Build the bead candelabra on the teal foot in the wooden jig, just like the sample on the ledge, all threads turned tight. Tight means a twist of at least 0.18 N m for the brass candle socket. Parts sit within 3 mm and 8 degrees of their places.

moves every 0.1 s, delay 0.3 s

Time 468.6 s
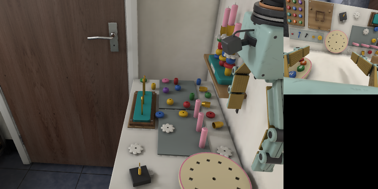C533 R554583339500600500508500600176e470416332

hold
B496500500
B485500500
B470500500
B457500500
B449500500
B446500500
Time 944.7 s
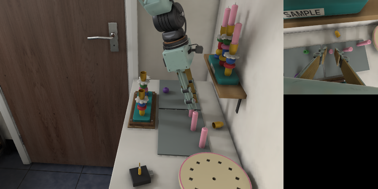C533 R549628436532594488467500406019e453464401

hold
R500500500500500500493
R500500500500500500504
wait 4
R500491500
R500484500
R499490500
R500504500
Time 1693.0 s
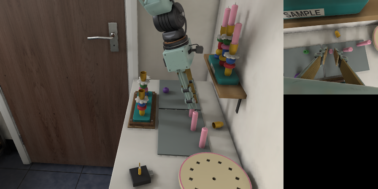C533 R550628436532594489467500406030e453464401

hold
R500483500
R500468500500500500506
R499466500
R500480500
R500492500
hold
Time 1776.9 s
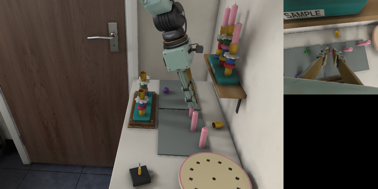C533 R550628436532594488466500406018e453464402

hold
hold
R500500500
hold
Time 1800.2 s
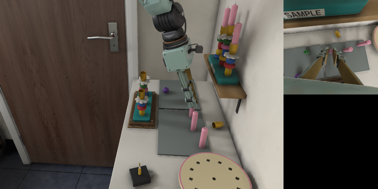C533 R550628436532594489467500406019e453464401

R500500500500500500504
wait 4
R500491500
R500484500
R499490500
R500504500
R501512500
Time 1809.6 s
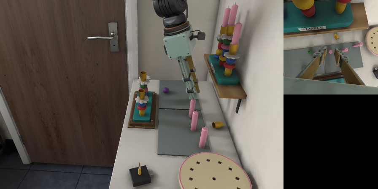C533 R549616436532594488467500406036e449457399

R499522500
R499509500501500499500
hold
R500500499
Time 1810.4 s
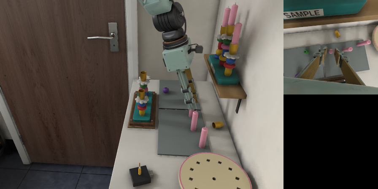C533 R549628436532594489467500406036e453464401

hold
hold
R500500500500500500493
R500500500500500500504
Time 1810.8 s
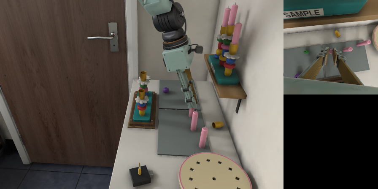C533 R549628436532594489467500406018e453464401

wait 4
R500491500
R500484500
R500490500
R501504500
R501512500
R500510500
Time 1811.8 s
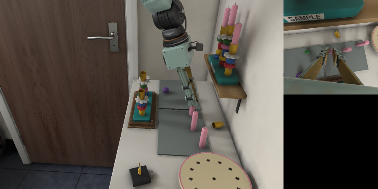C533 R549624436532594489467500406018e451461400

R500506500
hold
hold
hold
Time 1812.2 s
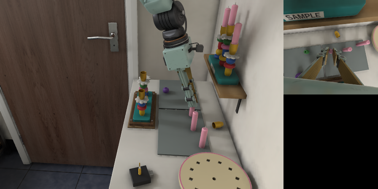C533 R549628436532594489467500406018e453464401

R500500500500500500511
hold
hold
hold
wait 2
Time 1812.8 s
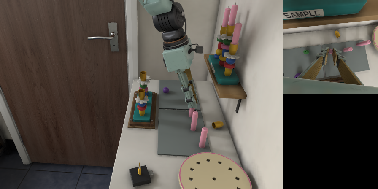C533 R549628436532594489467500406024e453464401

hold
hold
hold
hold
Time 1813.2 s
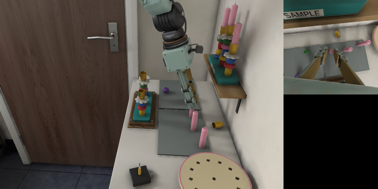C533 R549628436532594489467500406030e453464401

R500483500
R500468500500500500506
R499467500
R500481501
R500493500
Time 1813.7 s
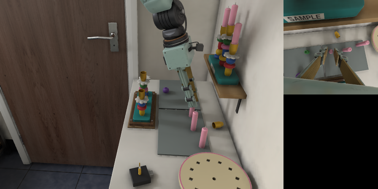C533 R549621436533594489467500406031e450459400

hold
hold
hold
hold
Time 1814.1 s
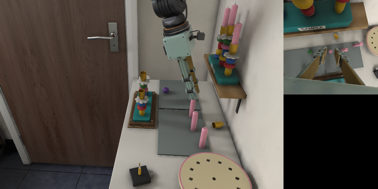C533 R549616436532594489467500406036e449456399

hold
R501515500
R501530500
R501533500
R499522500
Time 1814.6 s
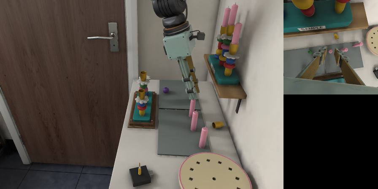C533 R549617436532594489467500406036e449458399

R500509500
R500505500
hold
R499499500500500500478
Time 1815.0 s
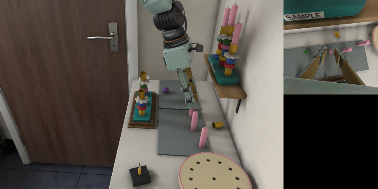C533 R550628436532594489467500406036e453464401

R500500500
hold
hold
hold
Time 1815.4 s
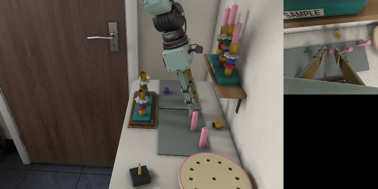C533 R550628436532594489467500406036e453464401

hold
hold
R500500500500500500493
R500500500500500500504
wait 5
R500491500
R500484500
R499490500
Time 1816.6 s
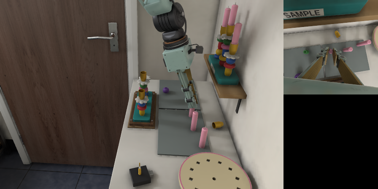C533 R550628436532594489467500406018e453464401

R500504500
R501511500
R501510501
hold
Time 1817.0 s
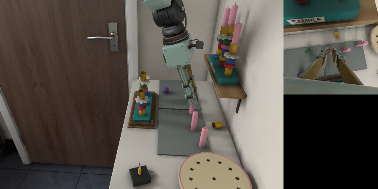C533 R549624436532594489467500406018e452462401

R500503500
hold
hold
R500500500500500500511
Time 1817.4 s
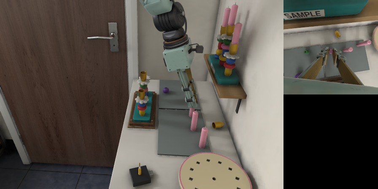C533 R550628436532594488467500406018e453464401

hold
hold
hold
hold
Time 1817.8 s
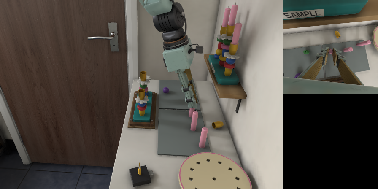C533 R550628436532594489467500406025e453464401

hold
hold
hold
hold
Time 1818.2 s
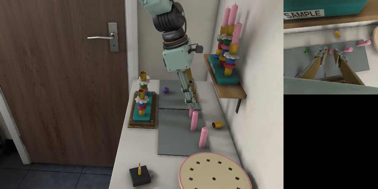C533 R550628436532594489467500406030e453464401

hold
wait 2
R500483500
R499468500500500500506
R498467500
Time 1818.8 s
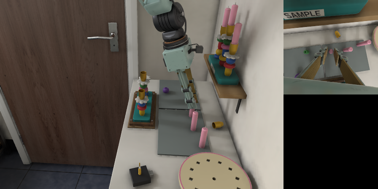C533 R550628436532594489467500406030e453464401

R500481500
R500493500
hold
hold
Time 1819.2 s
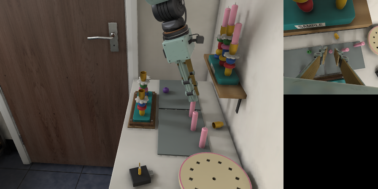C533 R549617436533594489467500406036e449457399

hold
hold
hold
R501515500
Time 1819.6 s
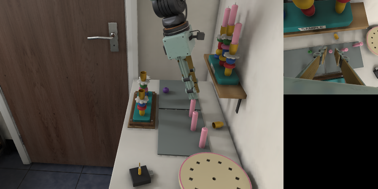C533 R549616436532594489467500406036e449456399

R501530499
R501533499
R500522499
R500509501
hold
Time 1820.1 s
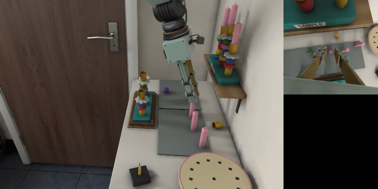C533 R550624436532594488466500406036e452462401

hold
R500500499500500500478
hold
hold
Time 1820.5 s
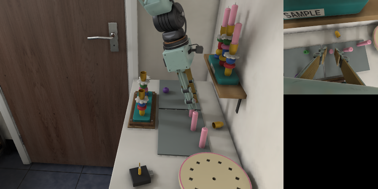C533 R550628436532594489467500406036e453464401

hold
hold
hold
hold
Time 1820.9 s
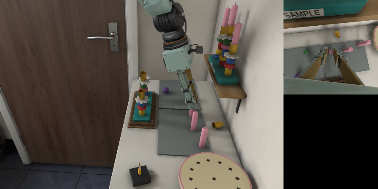C533 R550628436532594489467500406019e453464401

R500500500500500500493
R500500500500500500504
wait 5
R500490500
R500484500
R499490500
R501505501
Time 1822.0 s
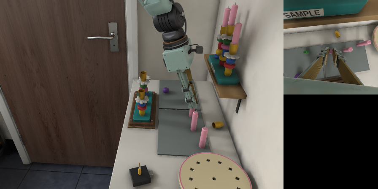C533 R550627436533594489467500406018e452463401

R501511501
R500510500
R500506500
R500503500
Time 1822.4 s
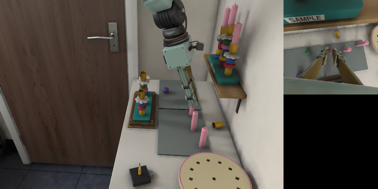C533 R550626436532594488466500406018e452463401

hold
hold
R500500500500500500511
hold
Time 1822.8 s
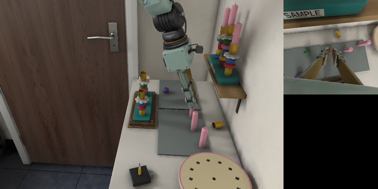C533 R550628436532594489467500406018e453464401

hold
hold
hold
hold
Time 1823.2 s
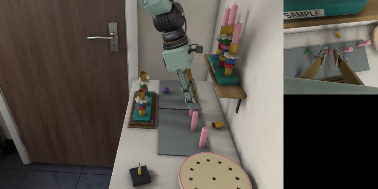C533 R550628436532594489467500406030e453464401

R500483500
R500468500500500500506
R499466500
R499480500500500501500
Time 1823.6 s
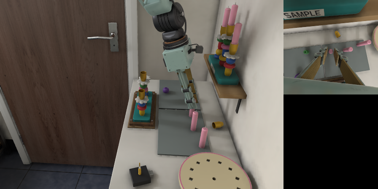C533 R550626436533594488467500406030e452462401

R499493500
R500497500
hold
hold
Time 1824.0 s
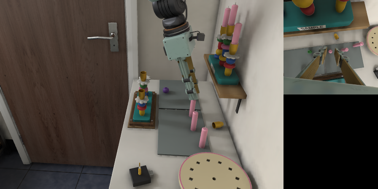C533 R549616436532594489467500406036e449456399

hold
hold
R501515500
R501529500
R501533500
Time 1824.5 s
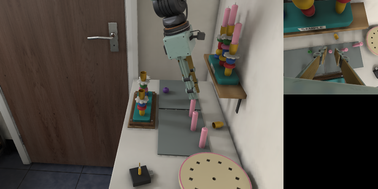C533 R549616436532594489467500406036e449456399

R500522500
R500510500
R500505500
hold
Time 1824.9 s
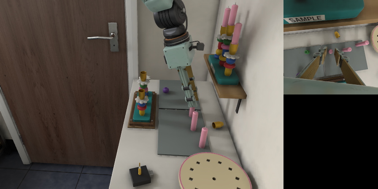C533 R550627436532594488466500406036e453463401

R500499500500500500478
R500500500
hold
hold
hold
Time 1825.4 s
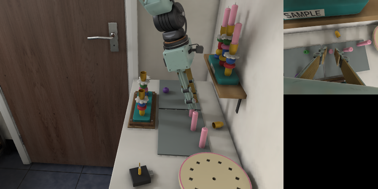C533 R550628436532594488467500406036e453464401

hold
hold
R500500500500500500493
R500500500500500500504
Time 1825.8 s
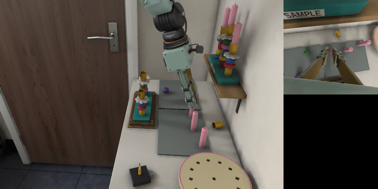C533 R550628436532594488467500406018e453464401

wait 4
R500491500
R500484500
R499490500
R500504500
R501511500
R500510500
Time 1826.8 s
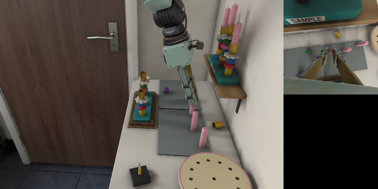C533 R549624436532594489467500406018e452461401

R500507500
hold
hold
hold
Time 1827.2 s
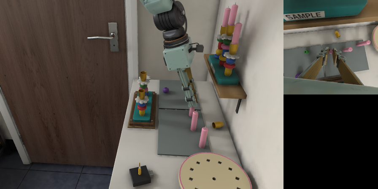C533 R550628436532594488467500406018e453464401

R500500500500500500511
hold
hold
hold
hold
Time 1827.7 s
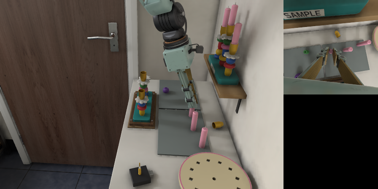C533 R550628436532594488467500406021e453464401

hold
hold
hold
hold
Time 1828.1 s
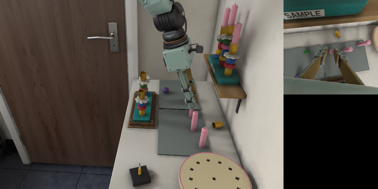C533 R550628436532594488467500406030e453464401

hold
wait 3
R500483500
R500468500500500500506
R499466499
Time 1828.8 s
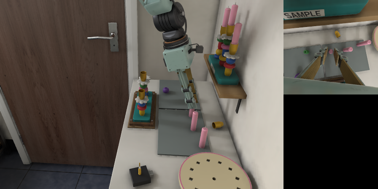C533 R550628436532594488467500406030e453464401

R499480500
R500493500
R500497500
hold
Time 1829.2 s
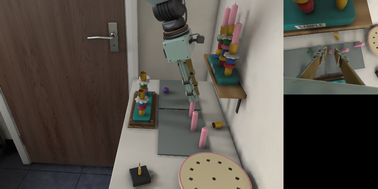C533 R549617436532594489467500406036e449457399

hold
hold
hold
R500516500
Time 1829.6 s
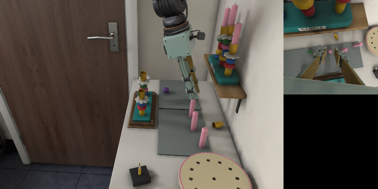C533 R549616436532594488467500406036e449456399

R501530500
R501533501
R500522500
R499510500
R500505500
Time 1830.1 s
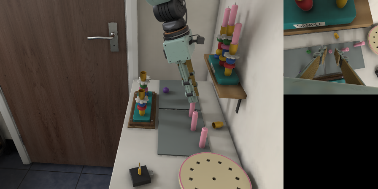C533 R550624436532594488467499406036e452462401

hold
R500499500500500500478
hold
hold
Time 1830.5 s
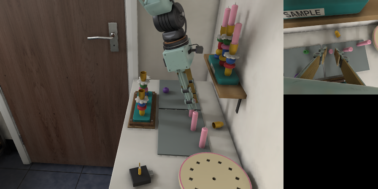C533 R550628436532594488467500406036e453464401

hold
hold
hold
R500501500501500500493
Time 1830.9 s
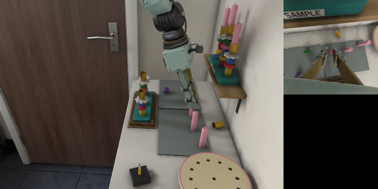C533 R550628436532594488467500406019e453464401

R500501500501500500504
hold
hold
hold
R500501500500500500500
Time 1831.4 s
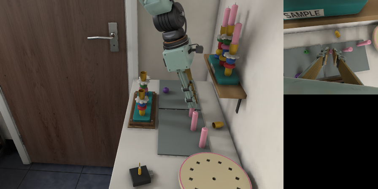C533 R550628436532594489467500406018e453464401

hold
hold
R500491500
R500484500
R500490500
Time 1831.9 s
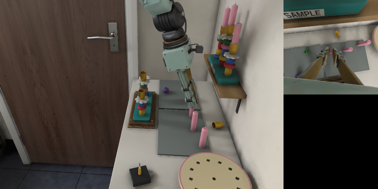C533 R549628436532594489467500406018e453464401

R501504500
R501512500
R500509500
R500506500
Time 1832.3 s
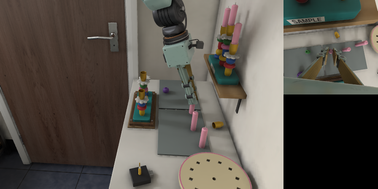C533 R550625436532594489467500406018e452462401

hold
hold
hold
R500500500500500500511
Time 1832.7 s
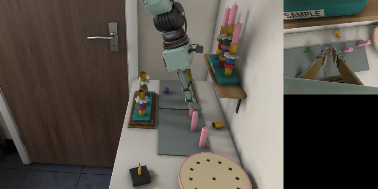C533 R550628436532594489467500406018e453464401

R500500500
hold
hold
hold
hold
